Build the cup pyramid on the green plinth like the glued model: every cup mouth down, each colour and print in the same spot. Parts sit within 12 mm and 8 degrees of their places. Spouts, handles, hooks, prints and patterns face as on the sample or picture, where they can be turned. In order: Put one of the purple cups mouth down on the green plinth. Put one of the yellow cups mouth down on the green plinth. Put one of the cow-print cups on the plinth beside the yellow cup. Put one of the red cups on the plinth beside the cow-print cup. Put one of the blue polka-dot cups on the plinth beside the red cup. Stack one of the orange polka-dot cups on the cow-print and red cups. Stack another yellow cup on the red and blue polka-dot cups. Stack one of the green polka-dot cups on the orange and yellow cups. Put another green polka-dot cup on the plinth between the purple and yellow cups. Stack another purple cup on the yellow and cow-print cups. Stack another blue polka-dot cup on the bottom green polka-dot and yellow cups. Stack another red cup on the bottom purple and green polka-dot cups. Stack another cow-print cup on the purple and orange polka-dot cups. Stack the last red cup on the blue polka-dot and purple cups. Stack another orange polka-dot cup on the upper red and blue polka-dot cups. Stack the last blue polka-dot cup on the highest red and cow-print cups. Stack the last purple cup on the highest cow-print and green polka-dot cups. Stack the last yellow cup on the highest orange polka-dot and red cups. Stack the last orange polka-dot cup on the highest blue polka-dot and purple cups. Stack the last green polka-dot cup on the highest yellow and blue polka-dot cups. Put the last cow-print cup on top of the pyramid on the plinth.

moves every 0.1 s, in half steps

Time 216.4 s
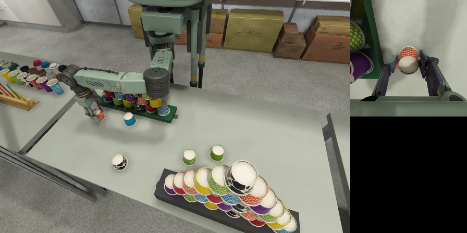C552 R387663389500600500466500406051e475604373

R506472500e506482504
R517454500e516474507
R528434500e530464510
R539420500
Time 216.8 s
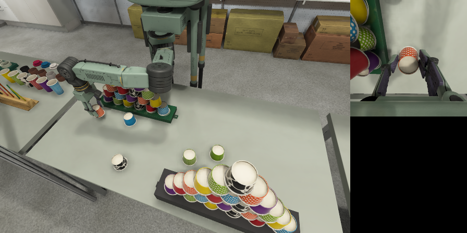C552 R390655389500600500466500406050e479599374

R547408499
R552406501e545462516
R556404501e547458520
R560400504e550458523
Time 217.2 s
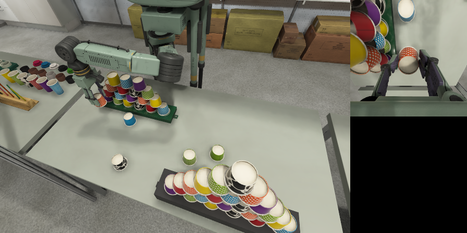C552 R402633389499600500466500406050e489591378

R563404507e548464524
R568406509e551468525
R574412513e554472528
R578422516e554478528
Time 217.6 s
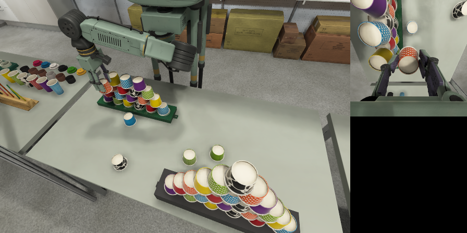C552 R416614392499600500466499406050e500584383

R580438522e556486527
R581454526e562494527
R583472529
R579488531
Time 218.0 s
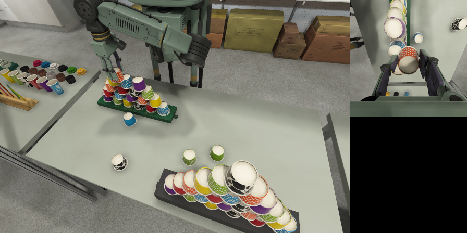C552 R430606397499600499466499406050e512583389

R572500529
R558508526e553512526
R540512519e545498532
R518512508e528488527
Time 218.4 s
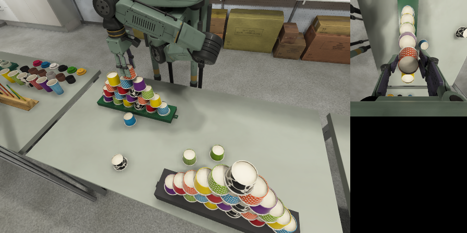C552 R443607402500600500466499406050e524585394

R503508503e512488514
Re504494505
R500502500
hold
hold
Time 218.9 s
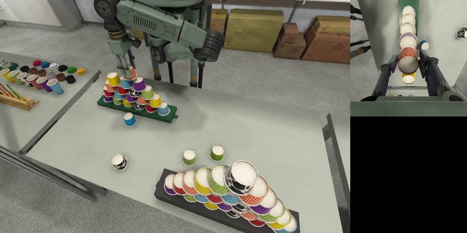C552 R443608402500600500466500406050e525584396

R500510500
R500518500
R500518500
R500510500500500500512
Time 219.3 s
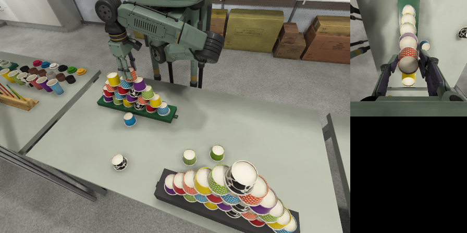C552 R443610402500600500466500406050e526585396

R500506500
hold
hold
R500494500
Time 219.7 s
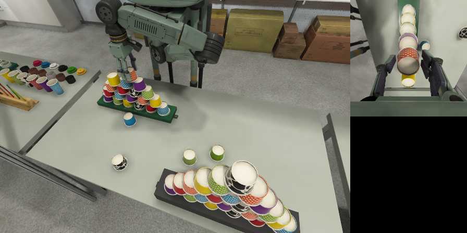C552 R443611402500600500466500406062e526586395

R500476500
R501458497
R510460487e499486509
R521474472e513496512
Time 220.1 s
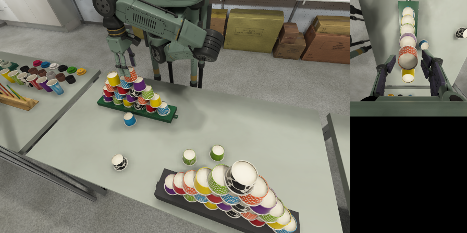C552 R444605401500600500466500406062e525583396

R535496454e534502525
R547512440e545508532
R556528430e552512539
R562538423e553510546
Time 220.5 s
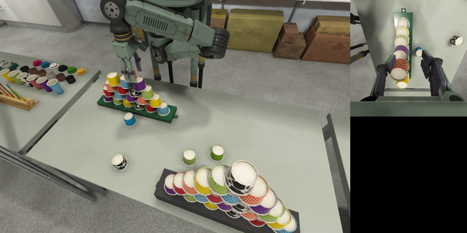C552 R453606390500600500466500406062e533585402

R567548419e550514545
R564552418e543514539
R564556418e537516533
R565556420e529526519
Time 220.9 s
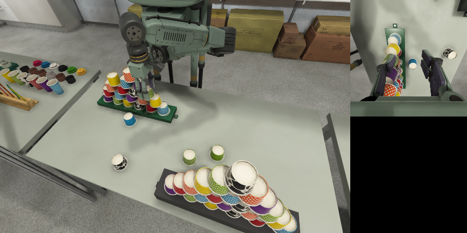C552 R466617373500600501466501406062e542588410

R564558418e523534510
R561558420e519516514
R562560419e513512512
R565560420e512524502
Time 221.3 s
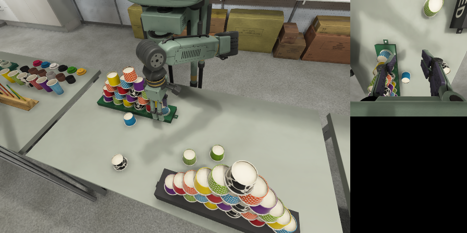C552 R480629357500600501466501406062e546592412

R561560422e509540490
R561560420e505540485
R561562420e500536483
R559562421e497536482
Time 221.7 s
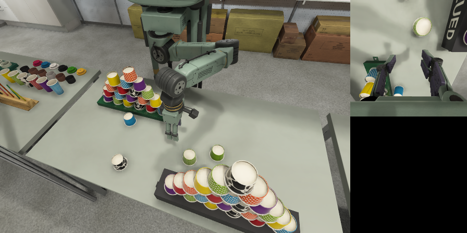C552 R491640343500600501466501406062e547600410

R555558426e494534479
R552554432e491528478
R542546442
R530538456
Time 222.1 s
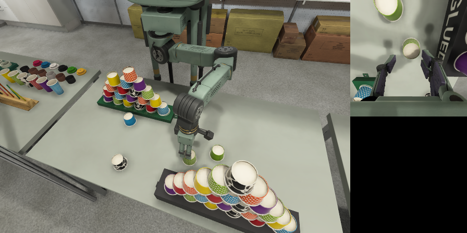C552 R503651329500600501466501406062e546606405

R512524476
R501512493
hold
hold
